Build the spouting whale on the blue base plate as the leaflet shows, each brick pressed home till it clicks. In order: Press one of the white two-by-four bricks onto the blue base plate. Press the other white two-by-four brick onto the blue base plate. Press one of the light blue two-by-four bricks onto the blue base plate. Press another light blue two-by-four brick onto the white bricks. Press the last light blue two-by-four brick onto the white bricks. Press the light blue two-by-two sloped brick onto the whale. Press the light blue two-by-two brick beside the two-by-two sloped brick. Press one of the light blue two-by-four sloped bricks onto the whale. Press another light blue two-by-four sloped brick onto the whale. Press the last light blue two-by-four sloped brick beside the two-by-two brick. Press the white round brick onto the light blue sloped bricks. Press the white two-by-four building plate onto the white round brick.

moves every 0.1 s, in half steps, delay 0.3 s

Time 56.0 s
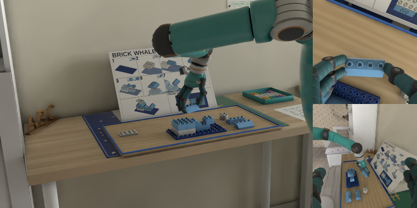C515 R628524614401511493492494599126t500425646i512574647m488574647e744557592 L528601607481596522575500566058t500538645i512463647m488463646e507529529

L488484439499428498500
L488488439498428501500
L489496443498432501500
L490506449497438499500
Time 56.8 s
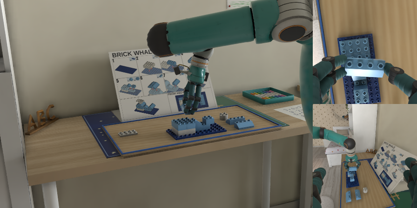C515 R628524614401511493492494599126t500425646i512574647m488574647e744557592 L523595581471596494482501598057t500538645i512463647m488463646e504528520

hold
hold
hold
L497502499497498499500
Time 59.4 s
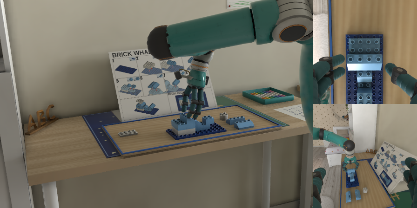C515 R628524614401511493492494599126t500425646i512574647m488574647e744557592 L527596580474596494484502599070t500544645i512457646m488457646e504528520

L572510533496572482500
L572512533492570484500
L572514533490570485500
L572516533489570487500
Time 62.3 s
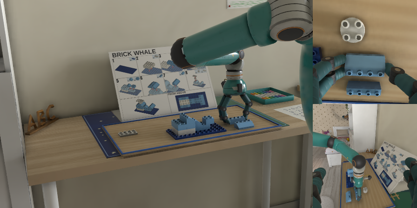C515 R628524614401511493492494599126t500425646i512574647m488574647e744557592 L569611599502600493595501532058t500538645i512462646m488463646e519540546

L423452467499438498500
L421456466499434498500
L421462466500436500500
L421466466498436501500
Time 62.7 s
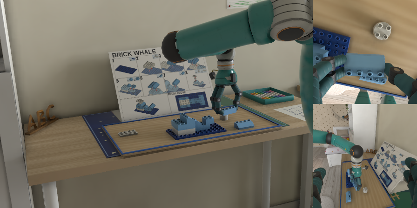C515 R628524614401511493492494599126t500425646i512574647m488574647e744557592 L559601594503600494582501557058t500537645i512463646m488463646e513535538

L421470466498436501500
L421474466500434500500
L421478466500434500500
L421490466499436498500e488462439
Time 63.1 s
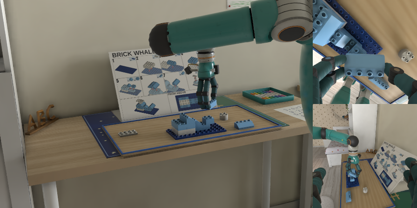C515 R628524614401511493492494599126t500425646i512574647m488574647e744557592 L542592587506600496546500589058t500537645i512463646m488463646e504527523

L421504468500438500500
L436532474498450501500
L458554483500466500500
L478554491500482500500
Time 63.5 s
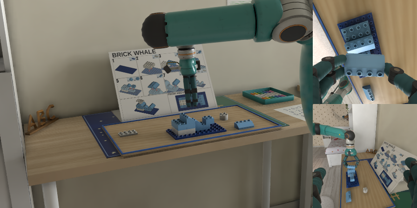C515 R628524614401511493492494599126t500425646i512574647m488574647e744557592 L525588579507600500498501600058t500537645i512463646m488463646e501519508

L492538497
L500518500
hold
L500500500
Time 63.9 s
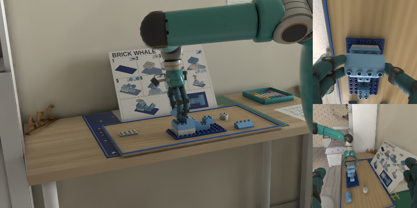C515 R628524614401511493492494599126t500425646i512574647m488574647e744557592 L514597575507600501470501596057t500537645i512463646m488463646e500520502

hold
hold
L505502502
L508506503
L505508502
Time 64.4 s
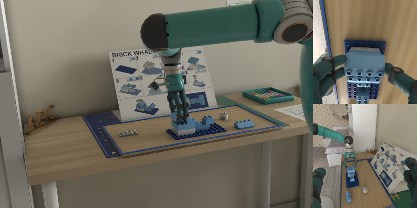C515 R628524614401511493492494599126t500425646i512574647m488574647e744557592 L514599575507600501470501595057t500537645i512463646m488463646e500521503

L502510499
L500512500
L500514500
L502518499
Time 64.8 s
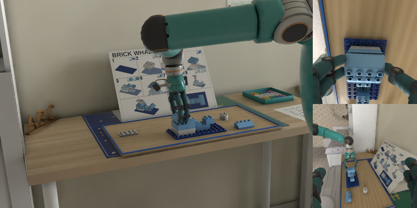C515 R628524614401511493492494599126t500425646i512574647m488574647e744557592 L516601575507600501470501595057t500537645i512463646m488463646e500522503

L501524497
L501528497
L502530495
L502530495
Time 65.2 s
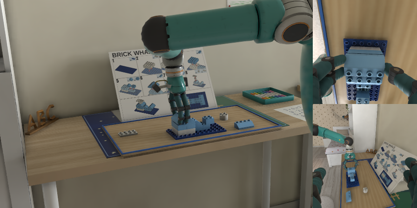C515 R629524614401511493492494599126t500425646i512574647m488574647e744557592 L515601575506600502470500595057t500537645i512462646m488463646e500522503

hold
hold
L501512497
L500504500
L501502502
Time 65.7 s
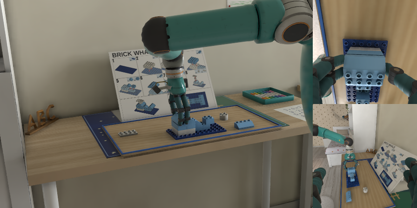C515 R629524614401511493492494600126t500425646i512574647m488574647e744557592 L516602575506600502470500595057t500537645i512462646m488463646e500523503

L504504503
L504506503
hold
L500504500
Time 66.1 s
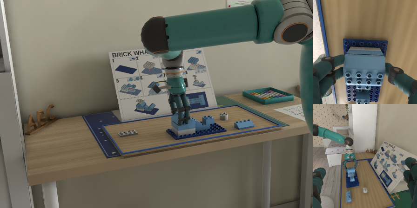C515 R628524614401511493492494599126t500425646i512574647m488574647e744557593 L516602575507600501470501595057t500537645i512462646m488462646e500523504

Lt500480495i500517497m500517497
L500502500t500493499i500506499m500506499
Lt500501500i500499500m500499500
Lt500502500i500498500m500498500
Lt500503500i500497500m500497500
Lt500504500i500496500m500496500
L500502500t500505500
Lt500503500i500499500m500498500
hold
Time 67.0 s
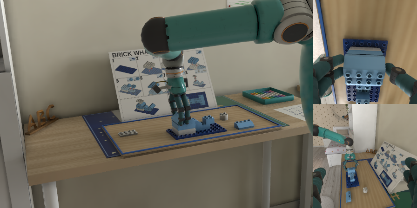C515 R628524614401511493492494599126t500425646i512574647m488574647e744557593 L516602576507600501470501595064t500540645i512459646m488459646e500523504

L500496500
L500492500
L498492501
hold
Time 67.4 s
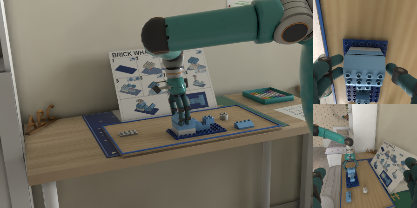C515 R628524614401511493492494599126t500425646i512574647m488574647e744557593 L516602576507600501470501595070t500544645i512457646m488457646e500523504

hold
Lt500495500i500504500m500504500
Li500505500m500505500
Lt500495500i500505500m500505500
Lt500495500i500505500m500505500
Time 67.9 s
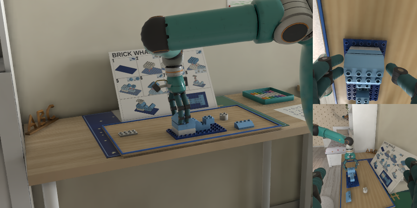C515 R628524614401511493492494599126t500425646i512574647m488574647e744557593 L516601576507600501470501595070t500544645i512457646m488457646e500522504

Lt500499500i500501500m500501500
Lt500490499i500507499m500507499
Lt500480496i500515498m500515498
Lt500473493i500521496m500521496
L500502500
L500506500t500473493i500522496m500522496
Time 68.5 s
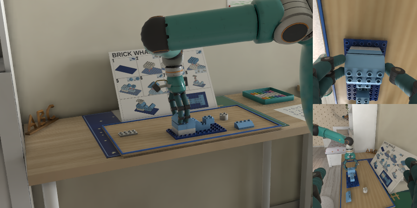C515 R628524614401511493492494599126t500425646i512574647m488574647e744557592 L515601576507600501470501595059t500538645i512462646m488462646e500522504

L502510499
L501516497
L501522497
L502524495
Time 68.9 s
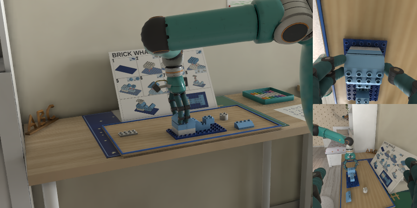C515 R628524614401511493492494599126t500425646i512574647m488574647e744557592 L516601576507600501470501595058t500537645i512462646m488462646e500523504

L502526495
hold
L502522495
hold
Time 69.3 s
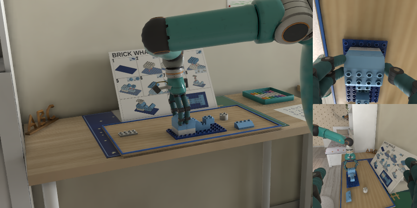C515 R629524614401511493492494600126t500425646i512574647m488574647e744557592 L516602576506600502470500595057t500537645i512462646m488462646e500523504

hold
L501510497t500486498i500511499m500511499
L499502498500500500500t500501500i500501500m500501500
L500500500t500501500i500499500m500499500
L500498500t500502500i500497500m500497500
L501484502500502500500t500503500i500496500m500496500
L507468501501506502500t500506500i500494500m500494500
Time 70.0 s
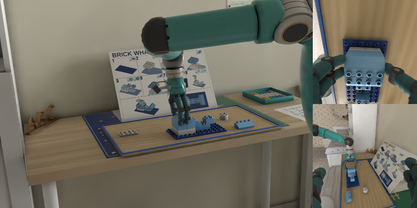C515 R628524614401511493492494600126t500425646i512574647m488574647e744557592 L516602576506600502470500595059t500538645i512462646m488462646e500523504

L531458505498524505500i500496500m500496500
L560456508497544508500i500498500
L580474514499558512500
L591496513500568513500
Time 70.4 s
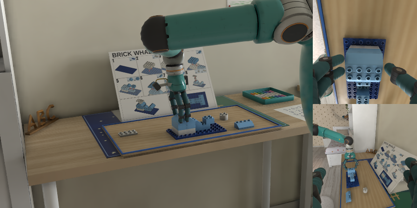C515 R628524614401511493492494599126t500425646i512574647m488574647e744557593 L516599576506600502472500596068t500542645i512457646m488458646e500521503

L594512514501570515500e512524561
L594516514503570514500
L596520513504572513500
L596524513506572513500
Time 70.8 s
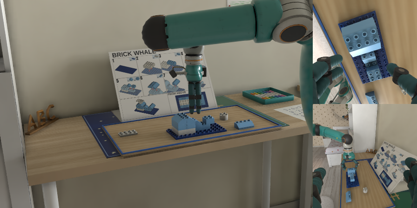C515 R628524614401511493492494599126t500425646i512574647m488574647e744557593 L532593578498600500513500599073t500545645i512456646m488456646e501523511

L594524514510570511500
L591526513511568508500
L583528510510562506500
L572526509509554505500
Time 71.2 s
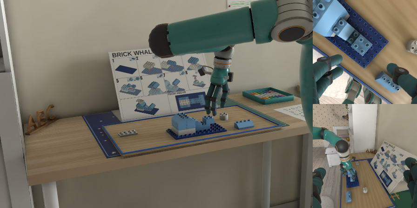C515 R628524614401511493492494599126t500425646i512574647m488574647e744557592 L552597582489599508563501578073t500545645i512456646m488456646e506530525

L550524506506538504500
L529520504504522503500
L512512501502510499500
hold
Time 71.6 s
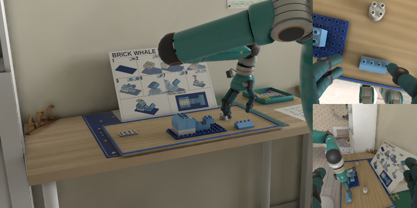C515 R628524614401511493492494599126t500425646i512574647m488574647e744557592 L570602585490598520591501541073t500545645i512456646m488456646e512537535

hold
L500500500500500500500
L500502500
L500510500
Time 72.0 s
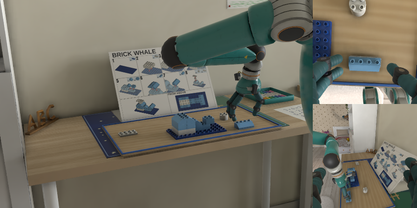C515 R628524614401511493492494599126t500425646i512574647m488574647e744557592 L574605585492597522595501532073t500545645i512456646m488456646e513539537

L498522501
L498528501
L500528500t500495500i500505500m500505500
L500524500
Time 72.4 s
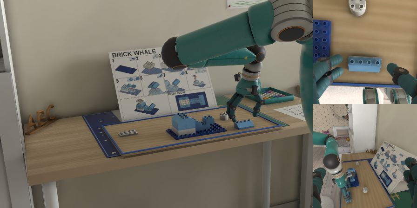C515 R628524614401511493492494599126t500425646i512574647m488574647e744557592 L574606585492597523595501531073t500545645i512456646m488456646e513540537

L500516500t500494500i500505500m500505500
L500508500t500495500i500505500m500505500
Lt500495500i500505500m500505500
Lt500500501i500501500m500501500
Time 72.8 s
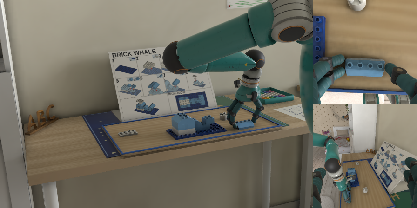C515 R628524614401511493492494599126t500425646i512574647m488574647e744557592 L574612585492597522595501532064t500541645i512460646m488460646e514543536

L500498500t500490499i500507499m500507499
L496488500500494500500t500479496i500515498m500515498
L489478501500484500500t500472492i500521496m500521496
L480472501500468500500t500474493e494484501
L469470500500452500500t500473493i500523496m500522496
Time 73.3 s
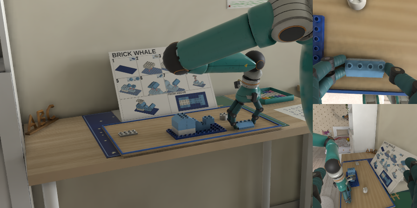C515 R628524614401511493492494599126t500425646i512574647m488574647e744557592 L574612585492597522595501532059t500538645i512462646m488462646e514543536

L461470502500438500500
L458476501500432500500
L456478502500432500500
L455478500500432500500
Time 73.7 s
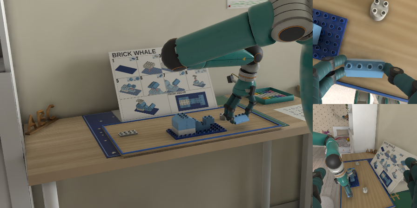C515 R628524614401511493492494599126t500425646i512574647m488574647e744557592 L567605585485597519578500562057t500537645i512462646m488462646e513540535

L455480500498432501500
L456482502498432501500
L458484501500432500500
L458486501500432500500e492482497
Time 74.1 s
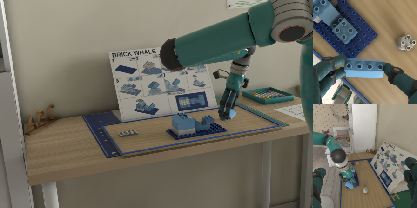C515 R628524614401511493492494599126t500425646i512574647m488574647e744557592 L559601585478597510543500590057t500537645i512462646m488462646e512540534

L461490502501438502500e492472502
L466494503501448502500e495482498
L476504501500464500500
L485512501498480501500
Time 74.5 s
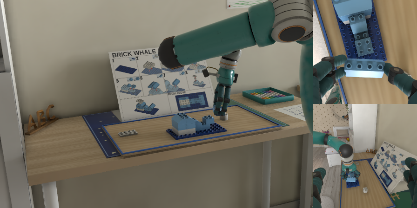C515 R628524614401511493492494599126t500425646i512574647m488574647e744557592 L549597585476597498493501600057t500537645i512462646m488462646e511539533

L494510501500492500500
L500502500500498500500
hold
L500500500
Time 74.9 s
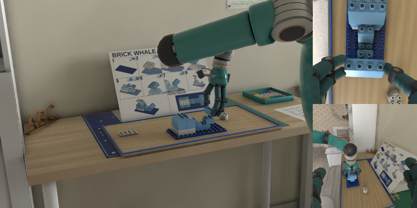C515 R628524614401511493492494600126t500425646i512574647m488574647e744557592 L545599585477597492470501595057t500537645i512462646m488462646e511537532

hold
L501502502
L501504502499500498500
L501506502
L500510500
L499510498
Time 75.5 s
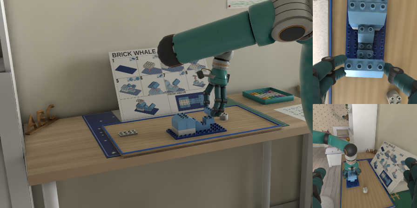C515 R628524614401511493492494599126t500425646i512574647m488574647e744557592 L545599585477597492470501595057t500537645i512462646m488462646e511537533

L497506499
L496506500
L495510498
L494510496
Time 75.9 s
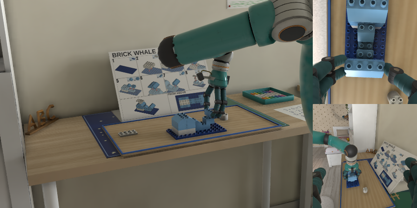C515 R628524614401511493492494599126t500425646i512574647m488574647e744557592 L545600585478597491470501595057t500537645i512462646m488462646e511538532

L496510496
L496508497
hold
hold
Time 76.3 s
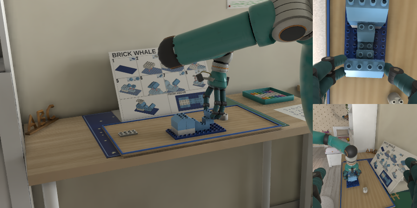C515 R628524614401511493492494599126t500425646i512574647m488574647e744557592 L544601585477597492470501595057t500537645i512462646m488462646e511538532

L499504498t500486498i500511499m500511499
L500500500t500501500i500501500m500501500
Lt500501500i500499500m500499500
L498498501t500502500i500497500m500497500
L500486500t500503500i500496500m500496500
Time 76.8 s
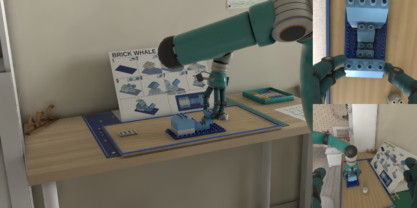C515 R628524614401511493492494600126t500425646i512574647m488574647e744557592 L544601585477597491470502595060t500539645i512461647m488462646e511538532

L501470502t500506500i500495500m500495500
L506448508i500497500m500497500e495458516
L513436518t500495500i500505500m500505500e499444530
L529458546500498500500t500488500i500512500m500512500e518454554
L545496569502496499500t500488500i500512500m500512500e538486573
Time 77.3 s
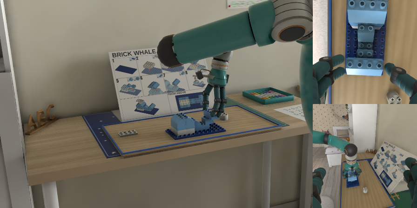C515 R628524614401511493492494599126t500425646i512574647m488574647e744557592 L544597585478597491470501595069t500543645i512457647m488457646e510534533

L550528578501494497500t500498500i500502500m500502500e552516574
L549546576t500489498i500508499m500508499
L542550566502496499500t500498500i500502500m500501500
L535552552t500489498i500509499m500509499
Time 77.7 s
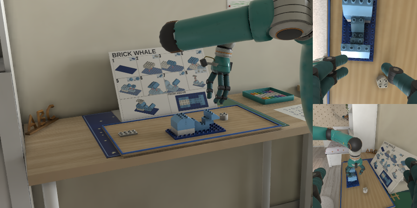C515 R628524614401511493492494599126t500425646i512574647m488574647e744557592 L550590594478597492468501595051t500534645i512466647m488466646e514528543

L521540534t500501501i500502501m500502501
L511528517t500494499i500505499m500505499
Lt500504501i500498500m500499500
L501504502i500498500
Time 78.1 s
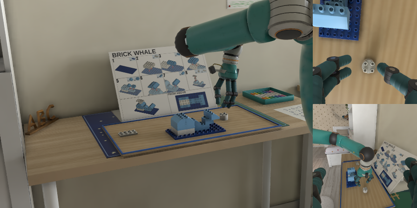C515 R628524614401511493492494599126t500425646i512574647m488574647e744557592 L559600609479597491465501594040t500528645i512471646m488471646e526535555

Lt500504501m500498501
hold
L500502500
L500512500
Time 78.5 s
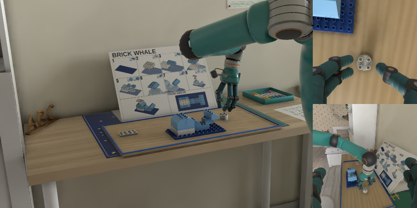C515 R628524614401511493492494599126t500425646i512574647m488574647e744557592 L561604611479597491466501594038t500528645i512473646m488473646e528537557

L500524500
L500530500
L500530500t500496500i500504500m500504500
L500524500500498500500t500495500i500505500m500505500
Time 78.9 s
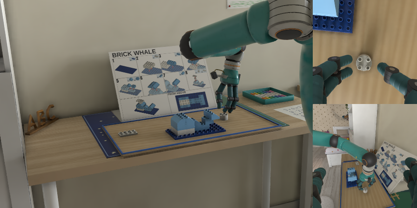C515 R628524614401511493492494599126t500425646i512574647m488574647e744557592 L561606611479597492466501594041t500529645i512472646m488472647e528537557

L500516500t500495500m500505500
L500508500t500495500i500505500m500505500
Lt500495500i500505500m500505500
Lt500495500m500505500
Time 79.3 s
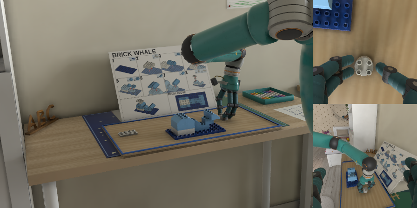C515 R628524614401511493492494600126t500425646i512574647m488574647e744557592 L561611611479597491465501594033t500526645i512475646m488475647e529540557

L500498500t500501500i500501500m500501500
L499486498500502500500t500491497i500506498m500507498
L496468497500504500500t500481492i500514495m500514494
L485444487500518500500t500474488i500519493m500520492
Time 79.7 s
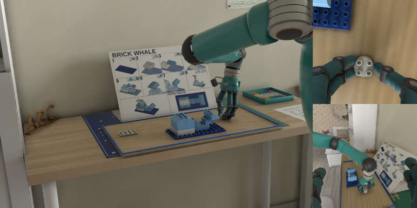C515 R628524614401511493492494599126t500425646i512574647m488574647e744557592 L561612611479597491465501594026t500522646i512479647m488479647e530541557

L470430475500534500500
L454438460500550500500i500519493
L446454453500560500500
L441466449500566500500
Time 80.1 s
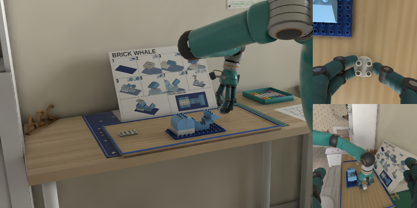C515 R628524614401511493492494599126t500425646i512574647m488574647e744557592 L557601608478597495478500598022t500520645i512480646m488480646e524534553

L442474451500566500500
L441480449498566501500
L442484451498564501500
L440486451500566500500
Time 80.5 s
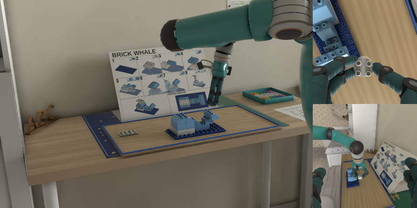C515 R628524614401511493492494599126t500425646i512574647m488574647e744557592 L547594599478597504519500598022t500520645i512480646m488480646e513527543

L440488451499566498500
L440490451497566499500
L441496453498566501500
L447504457500560500500
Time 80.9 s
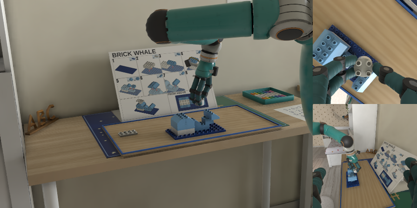C515 R628524614401511493492494599126t500425646i512574647m488574647e744557592 L534590589482597514563500578022t500520645i512480646m488480646e504519523

L455510462500550500500
L470518475500534500500
L483522488500518500500
L494516496
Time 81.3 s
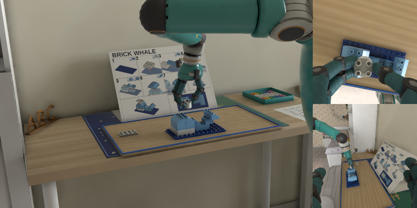C515 R628524614401511493492494599126t500425646i512574647m488574647e744557592 L522590579491598520591500542022t500520644i512480646m488480646e500510503

hold
hold
hold
L500504500496500502500
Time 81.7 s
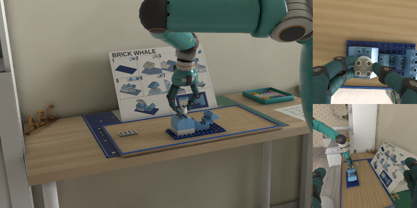C515 R628524614401511493492494600126t500425646i512574647m488574647e744557592 L519593577493598521595500531022t500520644i512480646m488480646e500509498

L497508499493500504500
L497510499
L500510500
L500512500
L500516500e500502504
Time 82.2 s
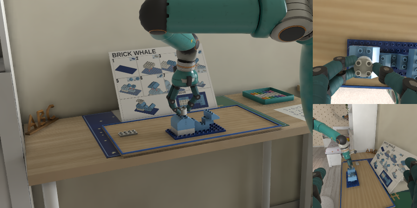C515 R628524614401511493492494599126t500425646i512574647m488574647e744557592 L519594576492598518595502530022t500520644i512480646m488480646e500510500

L501518497e500500504
L501518497
hold
hold
